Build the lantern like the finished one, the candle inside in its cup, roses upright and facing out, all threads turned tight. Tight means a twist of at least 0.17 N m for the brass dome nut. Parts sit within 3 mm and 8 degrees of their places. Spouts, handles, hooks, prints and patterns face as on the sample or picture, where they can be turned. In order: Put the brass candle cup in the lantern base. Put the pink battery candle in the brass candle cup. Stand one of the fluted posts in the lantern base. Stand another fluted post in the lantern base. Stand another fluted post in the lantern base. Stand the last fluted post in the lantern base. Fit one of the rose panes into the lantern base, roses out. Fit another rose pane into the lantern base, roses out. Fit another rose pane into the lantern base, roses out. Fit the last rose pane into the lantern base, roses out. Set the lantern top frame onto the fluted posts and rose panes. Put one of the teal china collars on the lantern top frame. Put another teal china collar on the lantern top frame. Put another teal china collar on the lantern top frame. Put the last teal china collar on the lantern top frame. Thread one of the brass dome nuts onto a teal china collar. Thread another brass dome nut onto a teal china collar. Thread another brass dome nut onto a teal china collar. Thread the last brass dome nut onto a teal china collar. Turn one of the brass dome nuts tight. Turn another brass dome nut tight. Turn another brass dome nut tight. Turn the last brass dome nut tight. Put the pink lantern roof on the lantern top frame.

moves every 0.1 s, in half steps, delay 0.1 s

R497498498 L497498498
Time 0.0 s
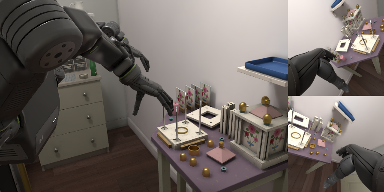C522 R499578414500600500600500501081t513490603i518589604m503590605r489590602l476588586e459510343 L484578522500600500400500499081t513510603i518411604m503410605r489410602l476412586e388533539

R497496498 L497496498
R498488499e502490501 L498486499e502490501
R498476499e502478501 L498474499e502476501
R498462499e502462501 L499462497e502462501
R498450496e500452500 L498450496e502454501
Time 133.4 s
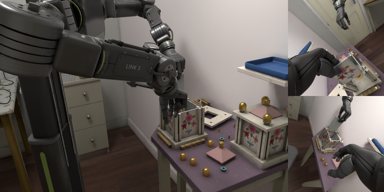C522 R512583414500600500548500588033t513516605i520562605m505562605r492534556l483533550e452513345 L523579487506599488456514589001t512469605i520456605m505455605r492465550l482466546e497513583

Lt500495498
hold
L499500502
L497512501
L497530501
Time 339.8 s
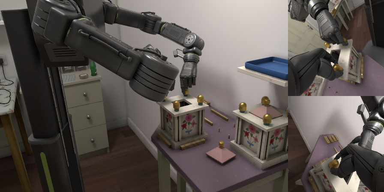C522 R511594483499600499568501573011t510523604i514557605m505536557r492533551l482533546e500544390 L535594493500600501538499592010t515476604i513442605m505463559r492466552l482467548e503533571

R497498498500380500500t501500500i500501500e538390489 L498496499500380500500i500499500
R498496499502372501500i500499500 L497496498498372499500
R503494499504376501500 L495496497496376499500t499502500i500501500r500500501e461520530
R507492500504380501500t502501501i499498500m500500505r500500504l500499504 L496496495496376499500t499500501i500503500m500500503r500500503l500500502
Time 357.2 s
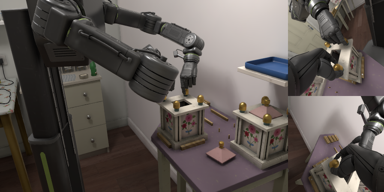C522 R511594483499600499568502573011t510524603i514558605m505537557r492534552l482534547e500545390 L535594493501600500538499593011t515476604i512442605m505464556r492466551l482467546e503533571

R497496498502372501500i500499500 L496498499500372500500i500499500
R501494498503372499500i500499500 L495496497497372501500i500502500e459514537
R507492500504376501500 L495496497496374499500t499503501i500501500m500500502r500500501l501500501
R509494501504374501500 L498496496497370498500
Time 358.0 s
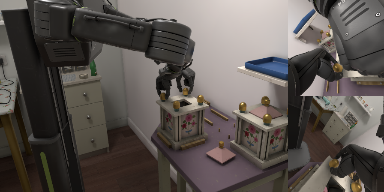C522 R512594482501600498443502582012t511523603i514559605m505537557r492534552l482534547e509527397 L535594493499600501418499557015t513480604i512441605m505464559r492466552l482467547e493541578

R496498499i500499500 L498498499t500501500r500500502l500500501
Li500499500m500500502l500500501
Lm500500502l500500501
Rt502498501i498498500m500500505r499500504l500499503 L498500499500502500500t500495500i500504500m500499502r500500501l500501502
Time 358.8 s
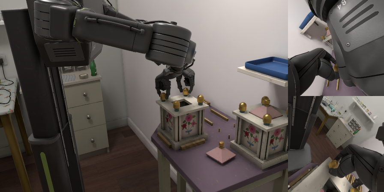C522 R511594483500600499441500580013t512521605i512556605m506536562r491534556l482533550e509528398 L535594493500600500416500554012t513477605i512442605m505463562r492467555l482468550e493543577

R497500498501614498500t502518495i503484495l501500498e487474454 L498500499500614500500t502481493i504521493m500500497r500500497
R494498498503618499500t503517494i503482493r500500498e470532447 L500498500498620499500t502480493i504524491
R493498500504626501500t503518493i503480492m500500497r500500498l501500498 L501496498497626501500t501481493i504525490m500500497r500500498l500500498
R496496499504636498500t503515495i502484494m500500498 L501496498497632501500t501486495i502519493m500500498
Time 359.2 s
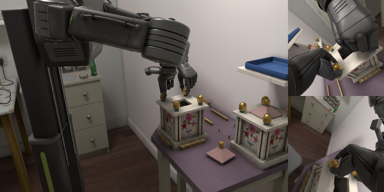C522 R511595483500600497499503600009t510525604i514555605m506537559r491534553l483533548e507525391 L535595494499600502466498594007t514473604i513443605m505463559r492466553l483467548e495534579

R498496499504644498500t503505499i501495499m500500501r500500501l500501500 L499494497496640499500t499495499i502506499m500500501l501500500
R500494500503632495500t503499501i500501501l500500501 L498494496494628501500t497501500i501499500r500500501l500500501
R502494501505556496500t503498500i500501500 L496494495494554501500i501498500
R500496500502468497500t502497500i500502500 L497496498497466501500t497502500i501498500e489492517
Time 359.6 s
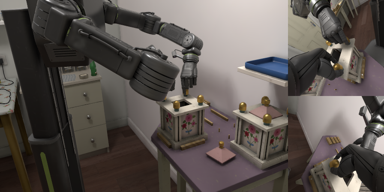C522 R511595483498600499567502574010t510524604i514557606m506536559r492533554l482533548e500544389 L535595493500600501537499593010t517475604i513442605m505463560r492466553l482467548e502533572

R498498499501402498500t501498500i500502500 L498498499501402498500
R497498498500374500500i499501500 L498500499501376498500t498500499i501500500
R501496498502370501500t500498500m500500501l500500501 L495498497498372499500e456510541
R506494499503374499500t501499501i499500500m500500503r500500502l500500502 L493496496496374499500t499502500i499500500m500500503r500500502l500500502
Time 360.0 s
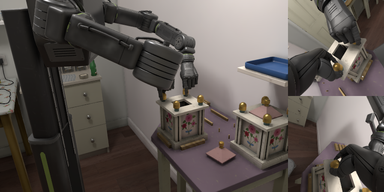C522 R510595482499600497522503597014t511521604i513559605m506537560r492533554l482533548e502536388 L535595494500600503488497599012t514476604i514441605m505463560r492466553l482467548e499531576

R509494501504374501500t501503501i499496500 L495494497497370498500t499499501i499503500
R503494502504368501500 L499494497496366495500t499503501
R499494502505418503500t501501500i500499500 L502494497496416495500t500498500i500504499
R497494501503502502500t501506498i502493498m500500499r500500499l500500499 L502496497498502496500t501489497i501513497m500500498r500500499l500500498
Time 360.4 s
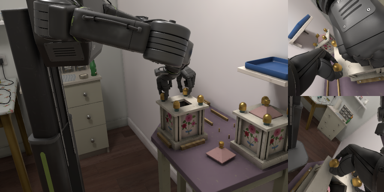C522 R512595482501600498453503588012t512523605i512558606m506536562r492533556l482533550e508527394 L534595493498600501425498566013t513478604i513441606m505463563r492466555l482467550e493538579

R498498499503576499500t501513496i502487496m500500497r500500497l500500498 L498498499498574499500t502480493i503520493m500500497r500500497
R494498498500612500500l501500498e483494453 L498498499500612500500t502480493i503520493l501500498
R491496499503624499500t501517494i502483494m500500497r500500497l501500498e465548448 L498496499498622499500t501480493i503522492m500500497r500500498l501500498
R493496500504630501500t503519493i503480493m500500497l501501498e453594459 L499496497498630499500r500500498
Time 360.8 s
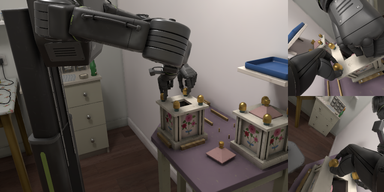C522 R512595482500600497487503599009t512525604i513556605m506536560r492533553l482533548e508526392 L535595493499600502454498589007t515473603i514443605m505463560r492466552l482467548e494536580

R497494501507628497500t503512497i502488497m500500499l500500499 L498494496496626499500t499489496i502514496m500500499r500500499
R499494502505606496500t503501500i501498500m500500501r500500501l500500501 L496494495494604501500t497499499i501502499m500500501r500500501l500500501
R499494502505580496500t502498500i500501500 L493494496494578501500t496501500i501499500m500500502
R499494502502562497500t502498500i500502500 L498494499497560501500t496502500i501498500
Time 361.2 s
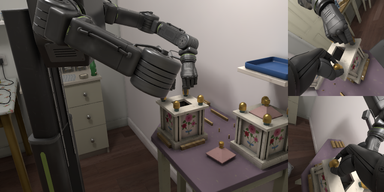C522 R511595482499600499550502586010t510525604i513557605m506536558r492533552l482533547e501541388 L535595493500600501518499598008t519474603i513444605m506463559r492466552l482467547e500532575

R500496500501554498500t501498500m500500501 L501496498498552499500i501497501
R500498500501550498500e496526524 L502498497500548500500i500499501
R498500499501526498500e506500513 L499500497500524500500i500501500
R498500499498468499500t501500500 L498500499503468499500t498499500
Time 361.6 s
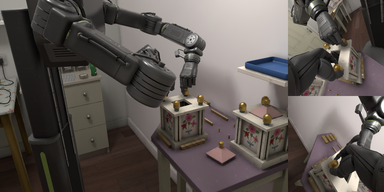C522 R511594483499600500574501567013t511522604i513558605m506536560r492533553l482533548e498548391 L535594493500600500546500589012t516477604i514441606m506463560r492466553l482467548e504534570

R496500499498412499500 L497500501503414499500
R496498499500378500500 L496500499501380498500e460480557
R497496498502368501500t501499500r500500501 L496498499498370499500e456492552
R502494497503370502500t500498500m500500501l500500501 L495496497496370499500t500498499
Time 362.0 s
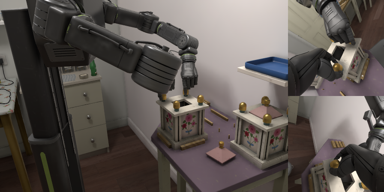C522 R510595483500600497536503593013t512522604i513559605m506536560r492533553l482533548e502539388 L535595493500600503501497600011t514477604i514442605m506463560r492466553l482467548e500533575

R508494498504374501500t500501500i499501500m499500503r500500502l500499502 L495496497496372499500t498500500i499499500m500500502r500500503l500501502e461536522
R509494501504372501500i500499500 L498496496497370498500t499499500i499503499
R504492505506376502500t501509498i501491498m499500500r500501500l501500500 L499494497496372495500t500490498i501512497m499500500r499500500l500500501
R497492505506442502500t502516495i502482495m500500497r500500498l501500498 L502494497496440495500t501482494i502520494m500500497r500500497l500500498
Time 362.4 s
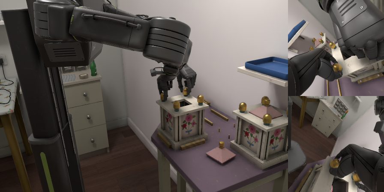C522 R512595482501600497464503593013t512522604i513560605m505536562r492533555l482532550e508525393 L534595493498600502434497575010t513475604i513441605m506463562r492466555l482468550e494536579

R496494502504528501500t502521493i503478492 L501496498498526496500t502480493i503522493l501500498
R497496498501590498500i503480493m501500497r500500498l500500498 L500496500500590500500t502480492m500500497l501500498
R494496498502616501500t502521493i503480493m500500497r500500498l500500498e477510451 L501496503500616500500t502479492m500500497r500500498l501499498
R493496500503624502500r500500498e461564450 L503496502498626499500t500481492i502520492r500500498
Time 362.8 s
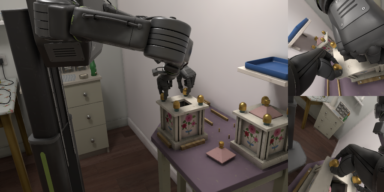C522 R512595482501600497475503597008t512526603i513556605m505536558r492533553l482533547e509525394 L534595493499600502443498582006t515472603i515444605m505463558r492467552l483467547e493538579

R496496502504634501500t503519493i503480493m500500498 L504496501497632498500t498483494i502521492m500500498
R499496502504642498500t503509497i502490497m501500500 L507492500496638499500t498494498i500509498m500500499
R503494502503646495500t503499500i500499500m500500501r500500501l500500501e461610522 L507492497494642501500t497503501i499498501m500500501r500500501l500501501
R504494501505592496500t503498500i501500500e482558520 L505492496494588501500i499497501
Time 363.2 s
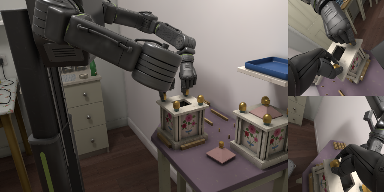C522 R511595482498600497547503588008t509527603i513557605m506536556r492533551l482533546e502538388 L534595494500600503514497599002t521469602i515444605m505463556r492466550l483467546e499533576

R502494501505502496500t502497501i500501500 L502494497494500501500t496504501i500497500
R498498499502424497500 L501496498498424499500t496502500
R497498498501382498500t501500500e538390486 L498496499500382500500
R498496499502372501500i500499500 L497496498498372499500t496501500e458498546
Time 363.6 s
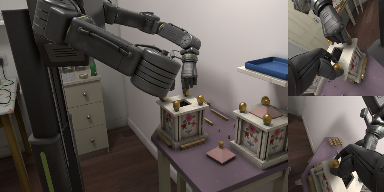C522 R511595483499600498548502588012t511523604i513558605m505536557r492533552l482533547e501541389 L535595494500600502514498599009t518474604i514441605m505463557r492467552l483467547e501533573

R504494498502374501500e544394531 L496496495496374499500
R508494498503378499500t502502500m500500505r500501503l500500503 L496496495496378499500t495501501i498499500m500500505r499500504l500500503
R506494502504374501500t502500500i500501500 L499496497497372498500t498494499i499508498r499500503l500500502
R501492503506386502500t502505499i501494499l500500502 L502494497496384495500t500485495i501517495m500500501r500499500l500499500
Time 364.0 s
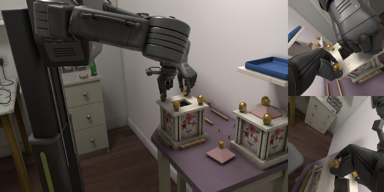C522 R511595482501600497478504597011t512524604i513559605m505536560r492534554l482533549e508525392 L534595493498600502446498584011t513475604i514440605m505464560r492467554l482468548e495534579

R496492502506460502500t502512497i502485497m500501499r500500498l500501498e505508518 L502494497498456496500t502479492i503523492m500500497r500500497l500500498
R497496501504542501500t502520493i503478493m500500497l501500498e500474486 L503496499499540497500m500500497l501500498
R496498499500596500500t501522492i503479492l501500498e494464465 L502496501500596500500t502481493i501517494m500500497r500500498l501500498
R493498500502614501500t501519493i502481493m500500497r500500498l501500498e477514451 L503496502498616499500t502479492i502519493m500500497r500500498l501499498
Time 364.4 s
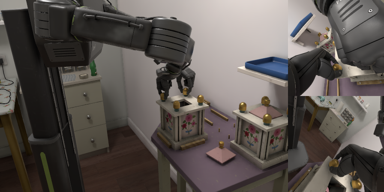C522 R512595482501600498462502593008t513526604i513557605m505536560r492534553l482533548e509525396 L534595493499600501432498574006t514473604i514444605m505463558r492467552l483467547e493539579

R493496500504622501500t502520493i502480493r500500498e461572450 L503496502498624499500t500480492r500500498e532464485
R497496501504632498500t504518494i502482494m500500498 L504494501497632498500t498484494i503519494m500500498l500500499
R502496501504642498500t503508498i502492498m500499500 L504494498496638499500t497493498i501509498m500499500
R503494502503644495500t502499500i501500500m500500501r500500501l500500501 L502494497494640501500t497501500i499500500m500500501r500500501l500500501
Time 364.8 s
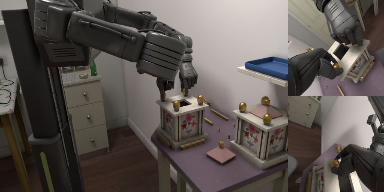C522 R511595482499600497530503595008t509526603i512557605m505536557r492534551l483533546e504532388 L535595494500600503496497600005t520471603i513443605m505463555r492467550l482467545e498532578

R503494499505584496500t502498500i501501500m500500502 L501494496494580501500t496502500i500499500
R503496499505494496500t502498500i500501500e498494492 L501494496494492501500t496503500i500498500
R498498499501418498500t501499500i500501500 L499496497497418501500t497502500i500498500
R497498498500380500500t501500500 L498498499500380500500i500499500
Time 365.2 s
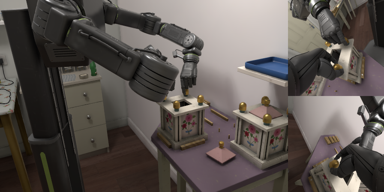C522 R511595483499600499561501579012t511523604i514558605m505536559r492534552l482533547e500544390 L535595493500600501529499596009t518474604i513441605m505463556r492467551l482467546e502534571

R498496499502370501500i500499500 L497496498498372499500
R503494499504372501500 L495496497496372499500i500501500e460524529
R507492500504374501500 L496496495497372498500
R506492502504370501500 L498496496497366498500
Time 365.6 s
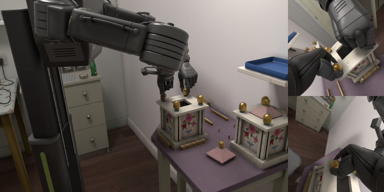C522 R511595482500600497492503600012t511523604i513558605m505536559r492534552l482533547e506528390 L535595493499600502459498591011t516475604i513440605m505463556r492467551l482467546e496533579

R501492503506380502500 L502494497496376495500
R496494502507416504500 L504494498496414495500
Ri500497499 L503494499i500502499
R496496499502484501500
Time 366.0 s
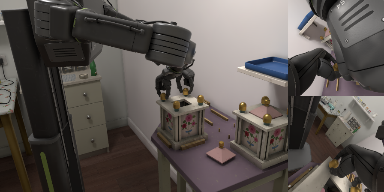C522 R512594483500600499437501578012t511522604i513558605m505536559r492534552l482533547e509528398 L535594493499600500414500551011t516476604i513441605m505463556r492467551l482467546e492543577

R497498501 Li500501500
Ri500499500 L498498499501498498500
Lt501497499
Rt500502499
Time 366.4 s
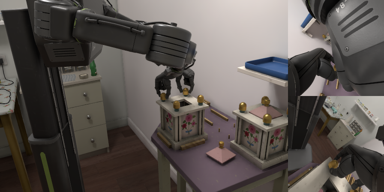C522 R511594483500600500434500575012t511522604i513557605m505536559r492534552l482533547e510529399 L535594493500600500412500547011t516476604i513442605m505463556r492467551l482467546e492544577

Rt501501500i499500500m500500504r499500503l500500503 Lt497502500m500500506r500500505l500501504
R497500498500504500500t502509498i500493498m500500502r499500502l500500502 L499500497500504500500i500503501
R497500498500510500500t502511498i501491498m500501498r500501498l500501499 L499500497502510501500
R498500499500540500500t502510498m500500497r500500498l500500498 L498502499502540501500t498502501i500504500
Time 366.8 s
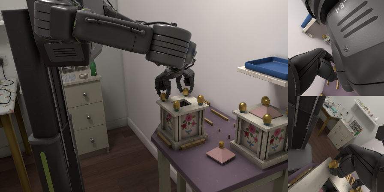C522 R511594483500600500435500576011t511523604i513556604m505536561r491534554l482533549e510529399 L535594493500600500412500548012t514478604i513442606m505464561r492467555l482468550e492544577

R499500497499580497500m500500497r500500498e493468460 L498502499502580501500t500492499i501508498r500499500
R497498498500498500500t503510498i501491498m500500497r500500498l500500498 L497498498500498500500t501483496i503516495m500500498r500500498l500500498
Lt502476492i504523491m500500497l501500498
Ri501490497m500500497r500500498l501501498 Lt501479492r500500497l501500498
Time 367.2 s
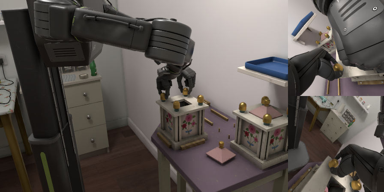C522 R512594483501600498448502585009t511525604i513556605m505536557r492534551l482533546e509526396 L535595493499600502421498562009t513475604i513445605m505463561r492466554l482468549e493541578

R496498499t502510497i501489497r500500498l501501498 Lt503477491i503523490m500500497l501500498
Lm500500497r500500498
Rt501510498i502491498m500500499r500500498l500500499 Lt503479493i502520492m500500498r500500498
R494498498t501504499i501496499r500501500 L498494499t502490497i502509497m500500501r500500499
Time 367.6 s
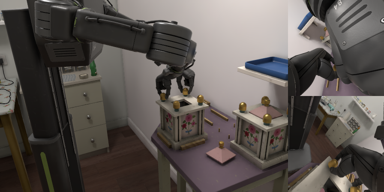C522 R512594483500600499439500579009t512524604i513556605m506536554r492534549l482534544e510528398 L535595493500600501415499553008t511476604i513446605m505463557r492466552l483468547e492543577

R492498497501498498500t501500500i501500500m500500501r500500501l500500501 L498494499499498497500t501500500i501500500r500500501l500500501
R492498497503496499500t501499500i500501500m500500501 L498492499499496497500t501501500i501499500
R493498496503494499500t501499500i500502500 L498494499498494499500t501501500i501498500
R495498497500492500500t501499500i500502500 L498496499500492500500t500501499i501498500
R498498499500490500500t501499500i500503500 L498498499500490500500t500503499i501496500
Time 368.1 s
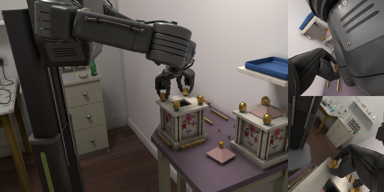C522 R511594483500600500437500578013t511521604i513557605m506536555r492534550l482534545e509528398 L535594493501600500414501551012t512478605i514444605m505463558r492467553l483468548e492543577

R498498499500492500500t501499500i500501500 L498500499500490500500t501505500i500496500m500500502r500500501l500500501
R498500499 Li499497500m500500503r500500502
Lt501502500l500500501
Rt500498500i500501500m500500503r500500502l500499502 L497498498i499499500m500500502l500500501
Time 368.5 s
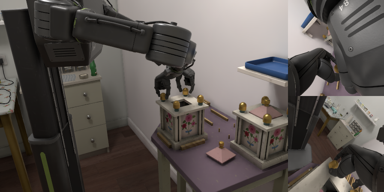C522 R511594483500600500434500575015t513520604i513559605m506536555r492534550l482534545e510528399 L535594493500600500412501547018t513483604i514440605m505464560r492467554l482468548e492544576

Rm500500505r500500504 Li499499500r499500501l500500501
Rt500498500i500502500m500500505l500499503
Rt500504500i500498500m500500505r500500504l500499504 Lt500497500i500503500
Rt500510500i500492500 L496500499500502500500t500491500i500509500
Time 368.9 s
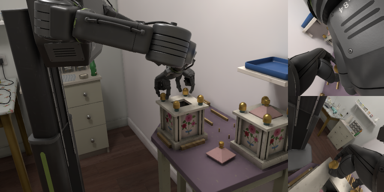C522 R511594483500600500434500575017t512518604i513560605m506536559r492534553l482533547e510529399 L535594493500600500411500547019t513483604i513439605m505464562r492467555l482468549e492544576

R498498499498502499500t500510500i500490500 L496500499502504501500t500489500i501511500
R498498499498504499500t500504499i500497499l501500500 Lt500497500i500504499
R497500501500506500500t501514495i502488496m500500498r500500498l501501498 L498500499500504500500t501488496i502513495m500500498r500499499l500499499
R498500499500510500500t503526489i504477490m500500497l501500498 L498500499500508500500t503476490i504524489m500500497r500500497l501500498
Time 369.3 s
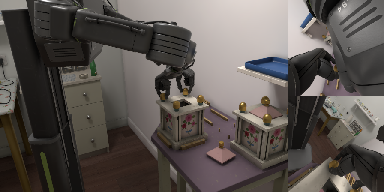C522 R511594482500600500435500576011t512522605i512556606m506536562r492534555l482533550e510528399 L535594493500600500412500548011t513477605i513444606m506464562r491467555l482468550e492544576

R498498499500514500500t504529487i505474488r500500497l500500498 L498500499500516500500t503472487i505528486l501500498
R497498501500522500500t504531486i505472487m500500497l500500498 L497498501501524498500i505527487m500500497r500500498l501500498
R499498502500530500500t503530487m500500497r500500498 L497498501500530500500t503471488i505528487r500500498l501500498
R499498502500534500500r500500498l501500498 L498498499500532500500t503472488m500500497r500500498l500500498
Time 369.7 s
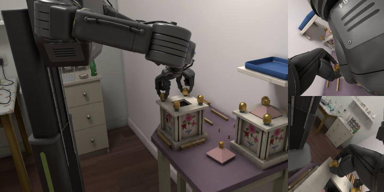C522 R511594482500600500439500579008t513525604i513555604m506536559r492534553l482533548e509528398 L535594493500600500415500553008t513475603i513446604m506463559r491467553l483467548e492543577

R500498500501534498500m500500497r500500498 L498498499500534500500r500500498l500500498
R500498500501534498500 L497498498500534500500
R500498500501534498500t505531486m500500497r499500498l500500498 L497498498500534500500t500472488i505529486m500500498r500499498l500499498
R500498500500534500500 L497498498500534500500
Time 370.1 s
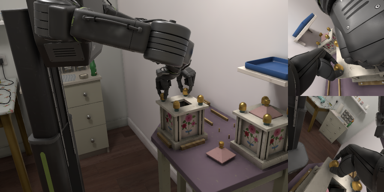C522 R511594483500600500457500590009t512524604i514554604m506536555r492534550l483533546e508527394 L535594493501600501428500569008t516475604i513446605m506463556r492467550l482467545e492540579

R500498500502532501500 L497498498498532499500
R500498500500524500500m500501499r500501498l500501499 L497498498500526500500t497473488m500499498r500499498l500499499
R500496500501518498500 L495498497499518502500
R500498500501514498500 L495498497499514502500t495473488r500499499
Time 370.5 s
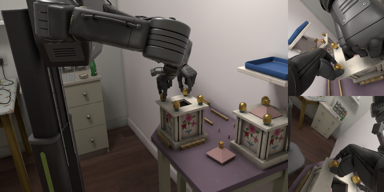C522 R511594483500600500473500596009t512524604i514554604m506537553r492534549l482533544e508525392 L535594493501600500441500581007t518474604i513446605m506463554r492466548l482466544e493538580

R500498500501512498500 L495498497500512500500
R498498499500512500500 L495498497500512500500
R498498499500512500500e501492498 L497498498500512500500
R500498500500512500500 L497498498500512500500e508488498
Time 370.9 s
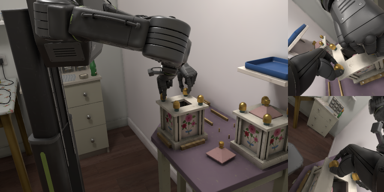C522 R511594483500600500480500598009t512524604i514554604m506537553r492534548l482534543e508524392 L535594493501600500447501585008t518474604i513445605m506462553r492465547l482465543e493537580

R500498500500512500500 L497498498500512500500t494473488i506530485r500499499
R500496500501512498500 L495498497500512500500
R500498500501512498500 L495498497502512501500
R500498500501512498500 L497498498502512501500
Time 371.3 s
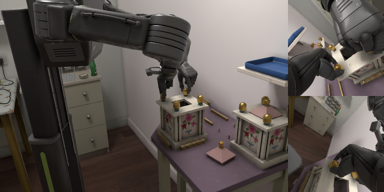C522 R511594483500600500487500599009t511524604i514554604m506537553r492534548l482534543e508523391 L535594493501600500452501588008t517474604i513446605m506462553r492464547l482465543e494535580

R500498500500512500500 L497498498500512500500
R501498498500512500500t507531486m500501500r500501499l500501499 L497498498500512500500t494473488
R501498498500512500500 L497498498500512500500
R501498498500512500500 L497498498500514500500
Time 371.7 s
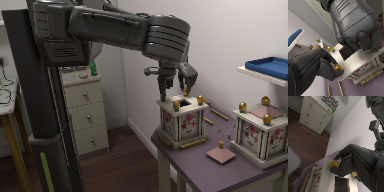C522 R511594483500600500493500600009t511524604i514554604m506537553r492535547l482534543e508524391 L535594493501600500458501591008t516475604i513445605m506462553r492464547l482465543e494534580

R498498499500512500500 L497498498500514500500
R498498499501512498500 L497498498502512501500t494473487
R498498499501512498500 L497498498502512501500
R501498498501512498500e498502499 L497498498500512500500
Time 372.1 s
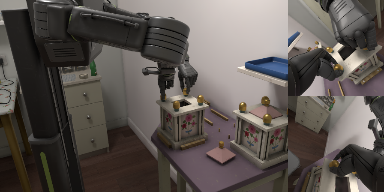C522 R511594483500600500500500600009t513525604i514554604m506538553r492535547l482535542e507525390 L535594493501600500464501593008t516475604i513445605m506462553r492464547l482465543e495534580

R501498498498512499500 L497498498500512500500
R501498498498512499500 L497498498500512500500
R501498498500512500500 L498498499500514500500t493473488
R499498497500512500500 L497498498500514500500
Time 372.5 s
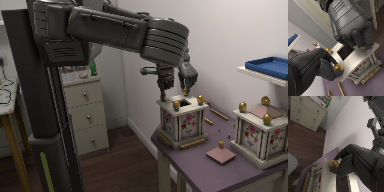C522 R511594483500600500506500600009t513525604i514554604m506538553r492535547l482535542e507525390 L535594493501600500470501595008t515475604i513445605m506462553r492464547l482465543e495533579

R498500499500498500500 L498498499500498500500t493473487i505531484
hold
hold
R498498499
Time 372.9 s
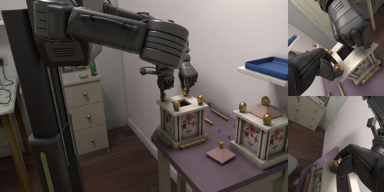C522 R511594483500600500508500600009t513525604i514554604m506538553r492535547l482535542e507526390 L535594493501600500471501596008t515475604i513445605m506462553r492464547l482465543e495533579

hold
Rt504521492i502482493r500501500 Lt497482494i503521492
R499498497500498500500t501505499i500495499r500501500 L497500498t498496499i500505499
R501498498501496498500t500499500i500501500r500499500 L496500499502502501500t500501500i500499500
R501498498501494498500t500499500i500501500r500499500 L496500499t499501500i499499500
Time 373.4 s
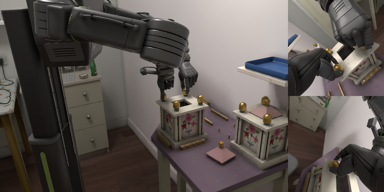C522 R511594483500600500507500600010t513524604i514555605m506538553r492536547l482535542e507525390 L535594493501600499470501595009t516476604i514445605m506462553r492464547l482465543e495533579

R501498498500494500500t500498500i500501500 Lt499502500i500499500
R498498499500494500500t500498500i501501500 Lt499502500i500499500
R498498499500488500500t499494500i500504500m500499502r500500501l500499501 Lt499506500i500496500m500501502r500500501l500500501
R496498499500476500500i499505500m500499505r500499503l500498504 Lt499505500i500495500m500500505r500503503l501502502
